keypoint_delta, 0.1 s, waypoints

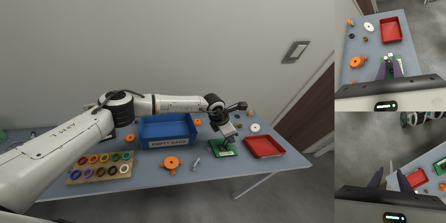R 586 344 138, 0 100 0, -82 0 58, 49. L 303 439 324, 57 82 6, 10 0 -99, 16. Base. Head 13 40. Camera 522, 0 64 77, 100 0 0

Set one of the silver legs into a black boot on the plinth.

R500500500 L499514499500499511501499493 B500500500 E501500
